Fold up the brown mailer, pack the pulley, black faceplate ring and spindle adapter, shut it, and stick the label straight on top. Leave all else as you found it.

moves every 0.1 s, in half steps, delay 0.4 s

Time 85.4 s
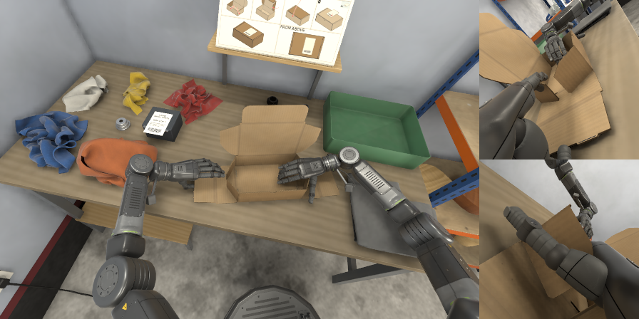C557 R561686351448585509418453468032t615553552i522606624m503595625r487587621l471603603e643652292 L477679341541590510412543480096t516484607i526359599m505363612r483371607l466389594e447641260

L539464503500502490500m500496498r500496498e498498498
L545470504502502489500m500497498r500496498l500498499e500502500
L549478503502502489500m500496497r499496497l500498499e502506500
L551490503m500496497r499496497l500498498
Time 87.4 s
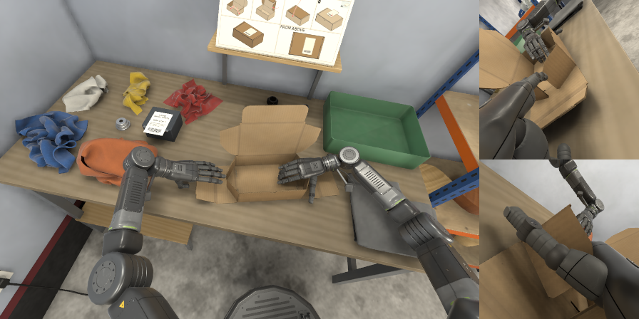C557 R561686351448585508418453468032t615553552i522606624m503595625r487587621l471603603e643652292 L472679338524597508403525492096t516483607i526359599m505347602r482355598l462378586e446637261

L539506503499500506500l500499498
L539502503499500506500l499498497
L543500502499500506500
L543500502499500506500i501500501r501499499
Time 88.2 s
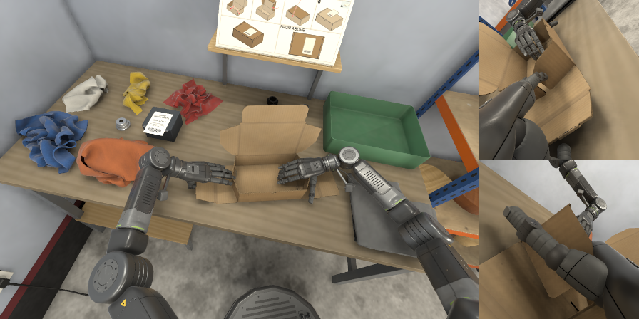C557 R561686351448585508418453468032t615553552i522606624m503595625r487587621l471603603e643652292 L481682339516598507402517490096t516483607i526359600m504346601r482357599l463378587e446637261

Rt502496499 L533486502497502519500m500501501r498497497
Rt501497497m501500500 L533482502497502519500i499496496m500496495r499495494l500499499
Rt501497496 L529480503497502519500i498496495m500495495r500494493
Rt501495497 L527478501497500519500i497496495m500496495r502495493
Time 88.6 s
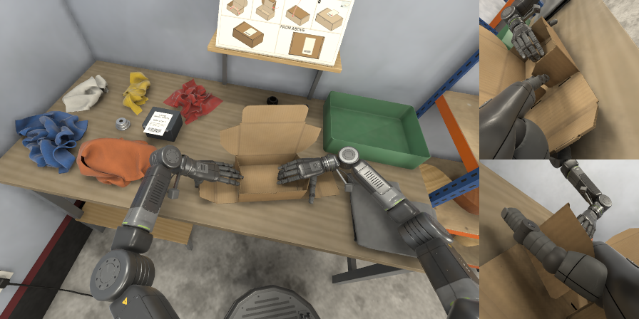C557 R560686351448585508418453468036t616550552i522606624m503595625r487587621l471603603e643652292 L487680340510599507401511490096t516484607i527361603m504346601r483358600l462376585e447636262

Rt501494503 L527474501499500516500
Rt500495506m500499500 L525472502501500514500
L525470502500502512500
Rt499498503m500498500 L527468501502502510500
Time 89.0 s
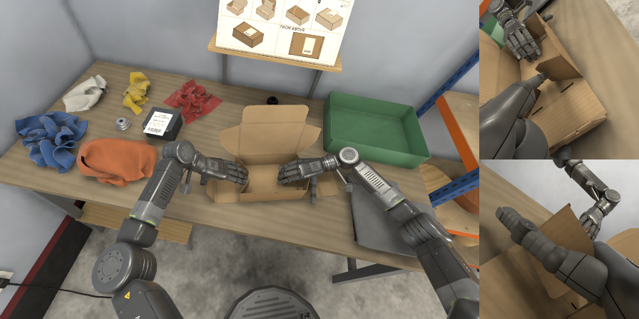C557 R560686351448585508418453468040t618545549i522606624m504595625r487587621l471603603e643652292 L492677340498600505400499491096t516484607i527357598m505348604r481354596l462376584e449633265

Rm500497501 L529468503503502506500i503502503r499504506e506478511
Rm500496501 L533466502506500501500i506502502l500501501
L535464504508500497500i503502503m500501500
Rm500495500 L537466502507500493500i500502502l500501501
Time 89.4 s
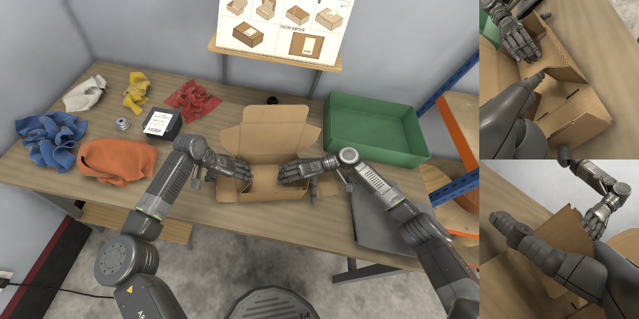C557 R560686351448585508418453468047t619539553i522606624m504595625r487587621l471603603e643652292 L495672340488599505401489491096t516484607i524354595m505346602r483351592l462375584e450629268

Rt500500501 L537470503506502487500i498502503l500501502
Rt500499502 L539474503507500482500i498502502
L539478503506500479500
Rm501496499 L539480503504500477500
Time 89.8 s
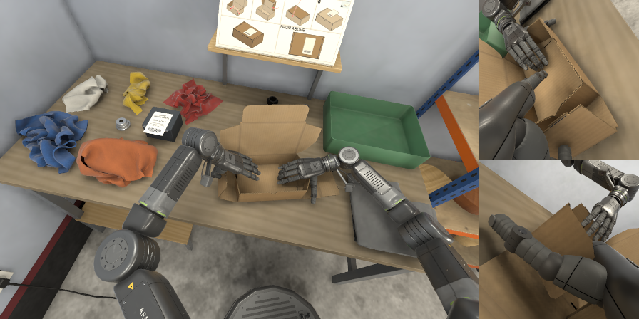C557 R560686351448585508418452468048t618538554i522606624m504595626r487587621l471603603e643653292 L500667341486599508401487491096t516484607i528356597m505346602r482354597l462376584e451626270

L539484503502500479500
Rm502497499 L539488503503500481500
L539492503503500483500l500500499
Rm501499501 L537494503501500486500
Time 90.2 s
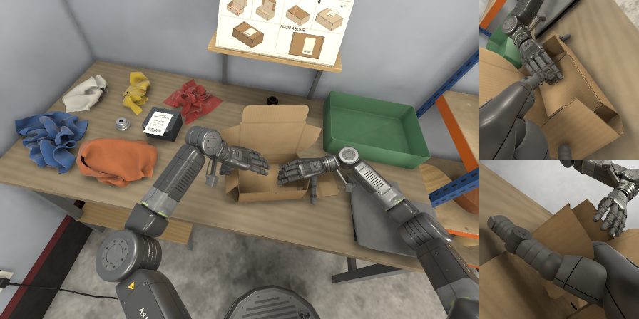C557 R560686351447585508418452468048t618537556i522606624m504594625r487587621l471603603e642653292 L509660342498599513400499490096t516484607i526359600m505347602r482355598l462377586e452627270

Rt500501499m500500502 L529498503500500490500l501500500
L516498501
Rm499500502 Ll500500501
Rm498500501 L500500500
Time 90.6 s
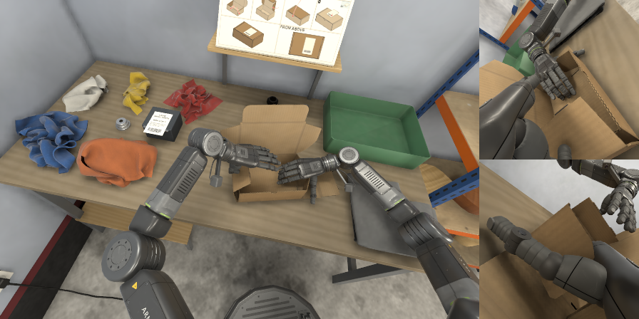C557 R560686351447585508418452468048t618537556i522606624m505594624r487587621l471603603e643653292 L517658343511598515401512491096t516484607i526359599m505347602r482355598l462378586e453630270

Rt500500499
Rm498499499 L496498501l500499499
Rm500498498 L479488498l500499498
Rt500500501m501499498 L459478497501500504500
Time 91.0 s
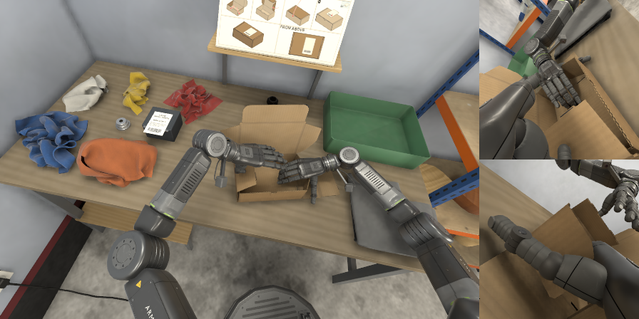C557 R561686351447585508418452468048t618538555i522606624m504595626r487587621l471603603e643653292 L521657343515598515402517491096t516484607i526359599m505347602r482355598l463377586e454632271

Rm503499498 L446470495l499499498e475474486
Rt500499502m504500499 L440468495499500504500l499497496
Rt500500501m502500501 L428464493l499497496
Rm500501502 L417458492498500502500l499497496
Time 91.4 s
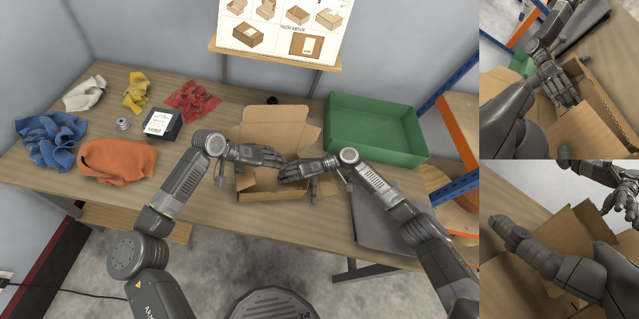C557 R561686351448585508418453468048t618538554i522606624m502595626r487587621l471603603e643652292 L520656343515598515402517491096t516483607i526359599m505347602r482355598l462377586e454631271

Rt500501499m498499502 L411454494499500504500
Rt500501498m496498502 L417456492499500508500
Rm496497502 L446470495
Rm496496501 L479488498
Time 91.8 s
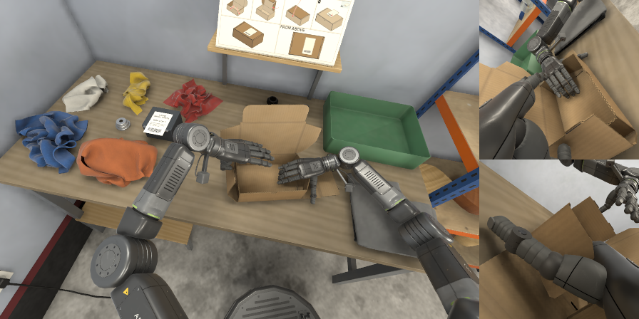C557 R561686351448585508418453468048t618537556i522606624m506594624r487587621l471603603e643652292 L510651342513598515401514491096t516483607i526359599m505347602r482355598l462377586e449627268

Rm499496500
Rm502496498 Ll500499499
Rm506499498
Rt500499501m506501498
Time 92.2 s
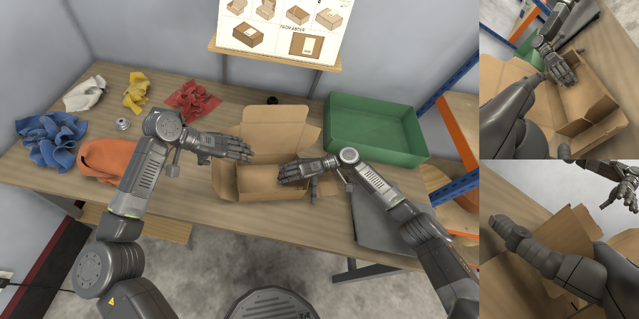C557 R561686351448585508418453468047t618539554i522606624m502595626r487587621l471603603e643652292 L492642340509598515401511491096t516483607i526359599m505347602r482355598l462376585e445622264

Rm506501498
Lt501501504i499504505m500502503r500501500l500501501
Rt500500501m501500500 Lt503509512i498513512m500513512r501505505l501502502
Rm497500502 Lt500519516i496527521m499524517r503516514l503505507
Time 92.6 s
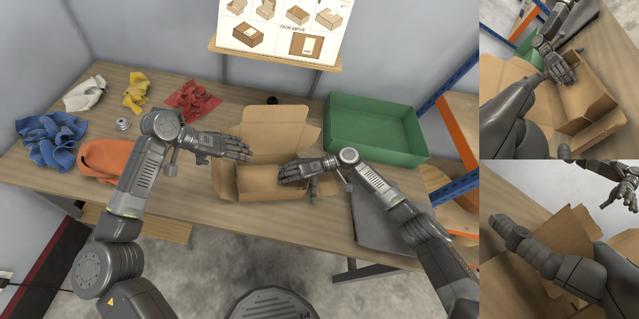C557 R560686351447585508418452468047t618538554i522606624m503594625r487587621l471603603e643652292 L491642340509598515401511491096t516483607i526359599m505347602r482355598l462375584e445622264

Rm494498503 Lt496525512i496529519m499534518r504524518l506509510
Rm494496503 Lt496520503i497520512m499533513r504529518l508517515
Rt500501499m494495503 Lt497510498i498512506m500522507r502519510l507514512
Rm496495501 Lt501505499m500512503r501514506
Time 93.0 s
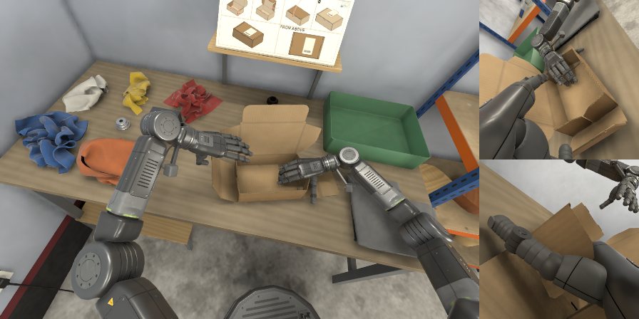C557 R560686351448585508418453468048t618537555i522606624m508595623r487587621l471603603e643652292 L492642340509598515401510491096t517485611i525363604m505350605r483357599l462376585e445622264

Rm500495500
Rm504498498 L498500500t501495501i500503501m500505500r500507501l501504502
Rm506501498 L484500499497500496500t500489501i500507501m500509500r500510500l501507504
Rm506504497 L465500498495502493500t500487501i500512501m500512500r500512500l500509505
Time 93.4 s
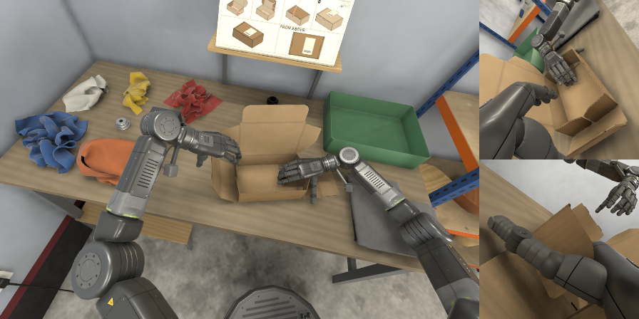C557 R560686351448585508418453468048t618538555i522606624m501595627r487587621l471603603e643652292 L492642340509598515401510491096t514510624i521391623m504389625r487386620l470391599e445622264

Rm506503497 L455500496492502489500t500487500m500511500r500511500l500507504
Rm503501499 L455502498492502489500t500489500m500511500r500512500l500507503
Rm499499501 L457504498492500491500t500495500i500505499m500511500r500511500l501510503
Rm497498502 L457506498495500493500t500496500i500507499m500505500r500504500
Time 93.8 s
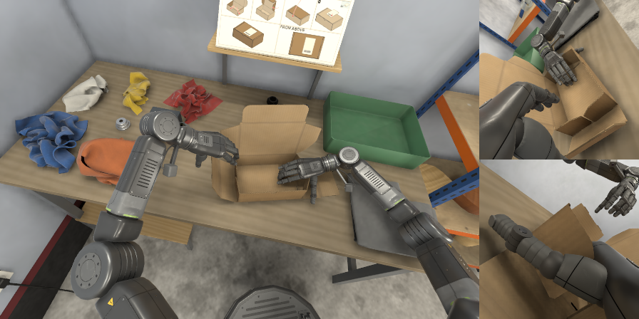C557 R560686351447585508418452468047t618539555i522606624m503594626r487587621l471603603e642652292 L491642340510598515401511491094t515507624i521399626m504397625r487396622l472397603e445622264

Rm497498501 L459510495495500495500i500502500m500504500r500503500l500505501e495496495
L461516497497500496500i500503500e493496495
Rm498498501 L465522498t500495500m500503500
Rm497497501 L471528497t499500500i500501500m500501500r500501500
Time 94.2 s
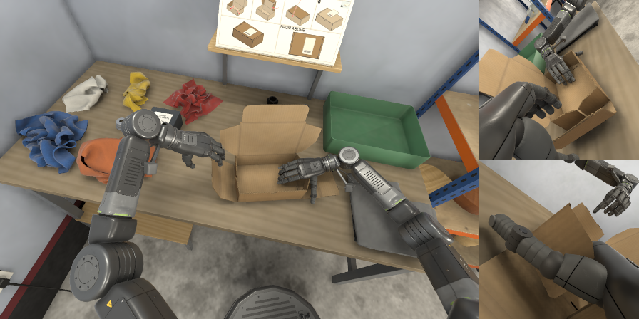C557 R560686351448585508418453468048t618539555i522606624m508597624r487587621l471603603e643652292 L482643339517598509402518491067t515493624i521409626m504411626r487412622l472408608e444622264

Rm497496502 L479532498500500500500t500497500i501500500m500501500
L489534498t500502500i500501500m500499500
Rm500496501 L498534500
Rm503497499 L502534502
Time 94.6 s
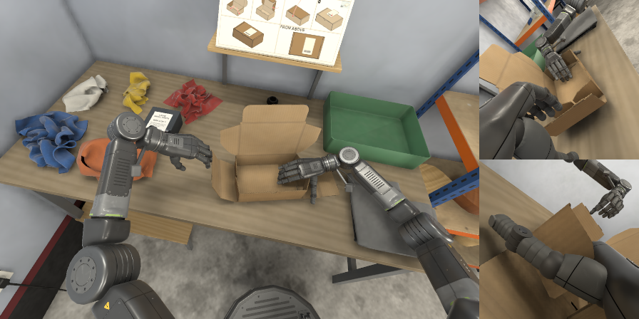C557 R560686351448585508418453468047t618539555i522606624m504595625r487587621l471603603e643653292 L474646338520598507403521491061t515490624i521414626m504415626r487414622l472413609e443622263

Rm505498498 L504534501
Rm506500498 L504532499
Rm506500498 L504520499
Rm503500499
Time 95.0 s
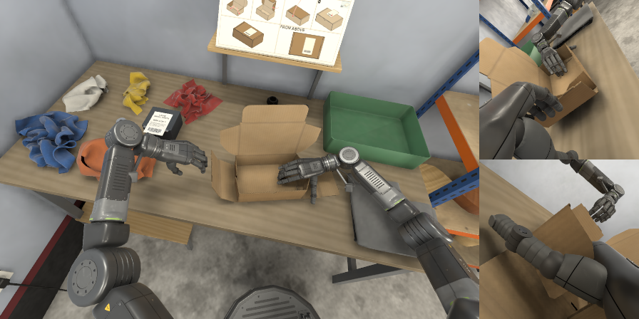C557 R560686351447585508418452467047t618539555i522606624m502594626r487587621l471603603e643653292 L471653338520598507403521491060t515490624i521415626m504415626r487415622l472413609e443625262

Rm499499501
Rm494499502
Rm494497503
Rm494496503
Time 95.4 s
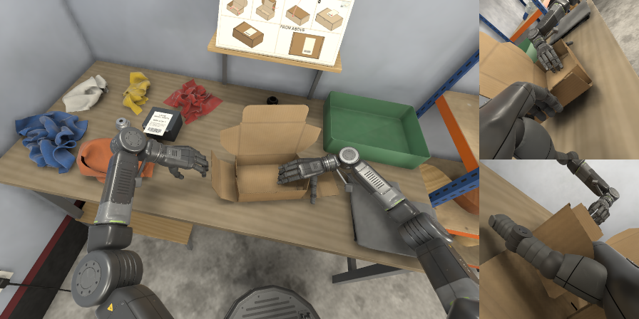C557 R560686351447585508418452468047t618539555i522606624m507595624r487587621l471603603e643653292 L471659338520598507403521491060t515491624i521416626m504415626r487415622l472413609e443628261

Rm495495502 L504498501
Rm498495501 L521494502
Rm502496499 L541490503
Rm506500498 L556488504
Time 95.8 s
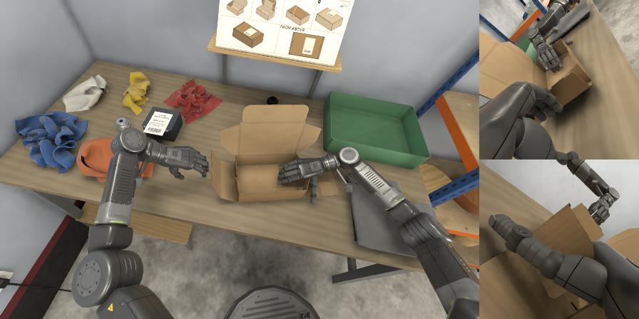C557 R560686351448585508418453468047t618539555i522606624m503595626r487587621l471603603e643653292 L471659338520598507403521491060t515491624i521416626m504415626r487415622l472413609e443628261

Rm506503498 L556486504
Rm506504497 L556486504e506496509
Rm505502497 L556486504
R501524494m500499499 L556488504m500500499
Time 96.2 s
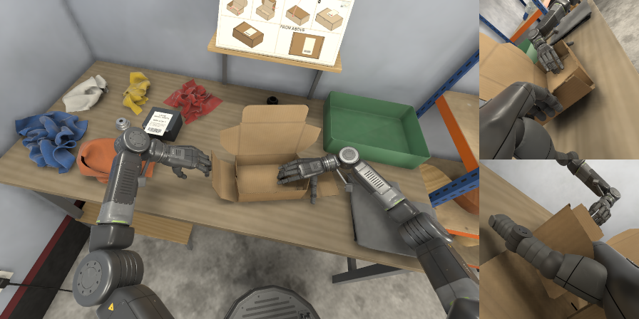C557 R560686351447585508418452467047t618539555i522606624m500594627r487587621l471603603e643653292 L473659338520598508403521491060t515491624i521416626m504415626r487415622l472413609e443628262

Rm497498501 L556488506
Rm496498502 L556492506
L556494506
L554496505501500504500
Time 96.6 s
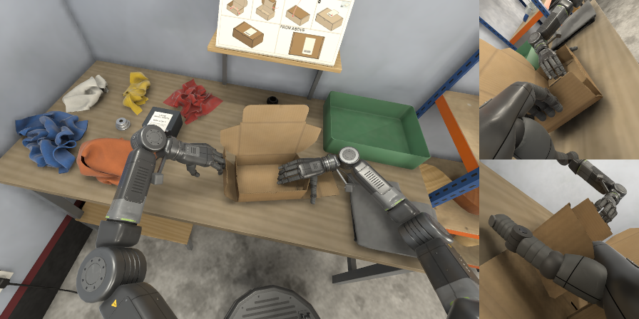C557 R560686351448585508418453468048t618539555i522606624m507597624r487587621l471603603e643653292 L485656339520598507403520491060t515491624i521416626m504415626r487415622l472413609e445628263

Rm499499501 L552496507503500508500m500499501
Rm500498501 L550496507504500511500
Rm500497502 L548500508504500513500i501498500e515486518
L548502510507500515500
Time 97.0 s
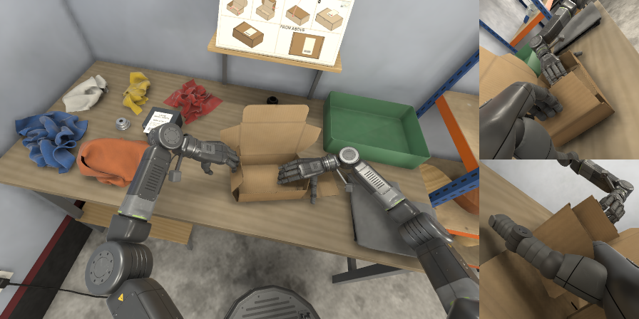C557 R560686351448585508418453468047t618539555i522606624m504595625r487587621l471603603e643653292 L497654341520598507403520491060t515491624i521416626m504416625r487415622l472413609e448629266

Rm500496501 L546508510509498515500
Rm500497500 L540522507509498517500i500497499
Rm501497498 L528532507511498516500
Rm501499498 L518540507513500518500
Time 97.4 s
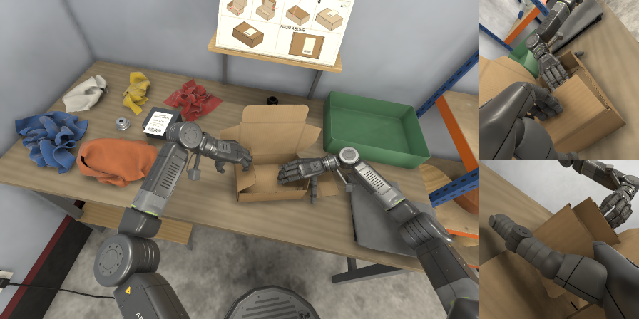C557 R560686351448585508418453468047t618539555i522606624m504595626r487587621l471603603e643653292 L506654342513599509401514491060t515491624i521417626m504415625r487415622l472413609e451628269

Rm501500498 L511544506515500518500i500497500
L505546505515502518500
Rm500502500 L499544504513500514500
Rm500501501 L496530503508500511500i499500501
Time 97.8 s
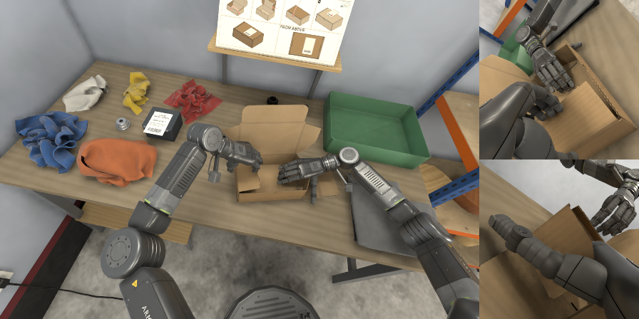C557 R560686351447585508418452468047t618539555i522606624m504594626r487587621l471603603e642652292 L513658344502599516400503491060t515491624i521416625m504415626r487415622l472413609e453627272

hold
Li500502501
L498500500500500500500i500502500
Li500503500
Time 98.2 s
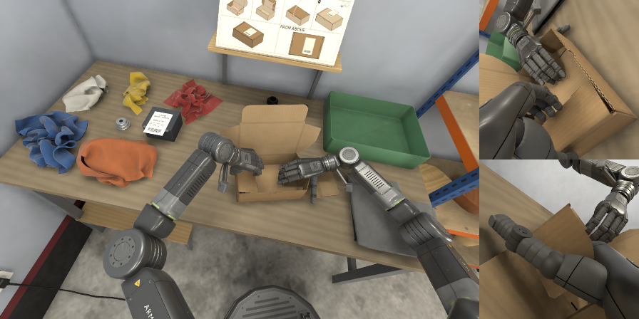C557 R560686351448585508418453468047t618539555i522606624m505594624r487587621l471603603e643652292 L514665346492597524401494491062t515491624i521413625m504415626r487415622l472413609e453630271

L498502500t500495500i500504500m500505500r500505500l500506500
L498506500
L498510502m500505500r500505500l500506500
L498512502t500496500i500504500m500506500r500505500l500506500
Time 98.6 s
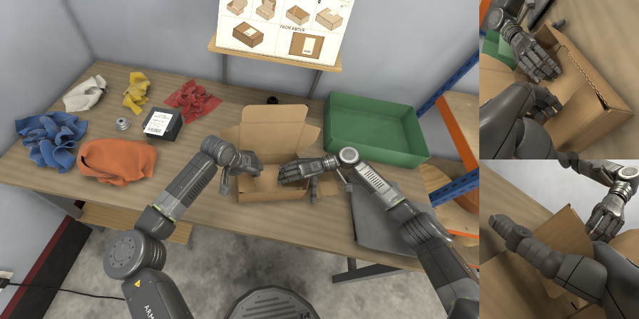C557 R560686351448585508418453467047t618539555i522606624m505595625r487587621l471603603e643652293 L514668346489596527401491491062t515491624i521413626m504415626r487415622l472413609e453630271

L498510502t500496500i500499500m500502500r500505500l500506500
L498510500i500499500m500499500r500505500l500506500
L498510502t500496500i500498500r500505500l500505500
L500510502t500495499i500504499m500503499r500501500l500498500
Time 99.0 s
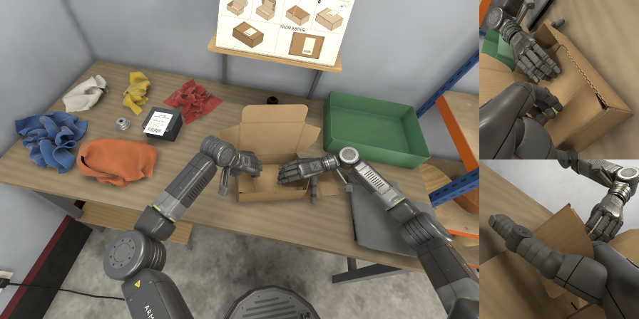C557 R560686351448585508418453467047t618539555i522606624m505595625r487587621l471603603e643652293 L514669346489596527401491491055t515486625i521415626m504419626r487419622l472419609e453630270

L500510502t500494499r500499500
L500510500i500505500m500505500
L500510500t501493499i500504500m500505500r500500499l500499500
L500512500t501491499i500504500r500501500l500501500
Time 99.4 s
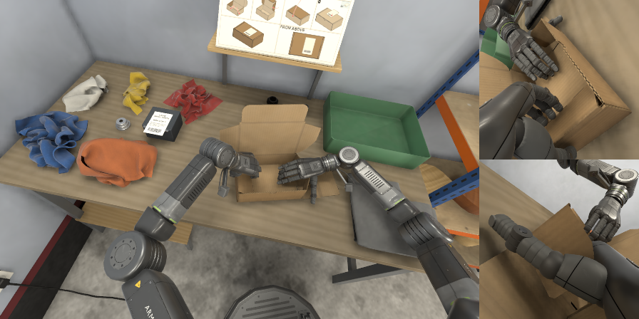C557 R560686351448585508418453467047t618539555i522606624m505595625r487587621l471603603e643652293 L513671346489596527401491491051t515483625i521415626m504419626r487425622l472426609e453631270

L500512502t501490499i500504500m500504500r500502500l500502500
L500512502t501488499i500504500r500502500
L502512502t501488498i500505500m500504500r500503500l500502500
L502512502t501486497i500505499m500504499l500503500
